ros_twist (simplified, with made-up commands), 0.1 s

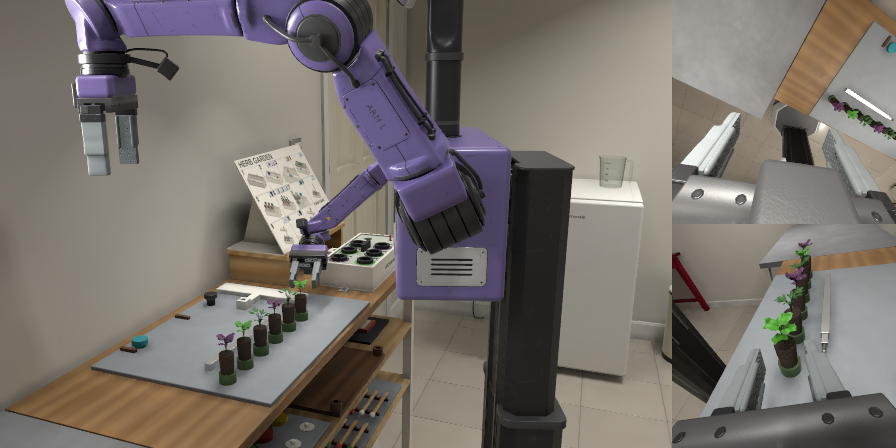R 349 -377 92, 5 93 -37, 100 -6 -1, 44. L 544 219 484, 0 0 -100, 0 -100 0, 94. Base. Camera 153 1105 613, 7 -97 -24, -100 -7 -1

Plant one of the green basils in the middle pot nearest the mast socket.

right_twist: {linear: {x: -0.002, y: 0.025, z: -0.012}, angular: {x: 0.00, y: 0.00, z: 0.00}}
right_gripper: {position: 0.044}
left_twist: {linear: {x: 0.000, y: 0.000, z: 0.000}, angular: {x: 0.00, y: 0.00, z: 0.00}}
left_gripper: {position: 0.094}
cmd_vel: {linear: {x: 0.000, y: 0.000}, angular: {z: 0.00}}
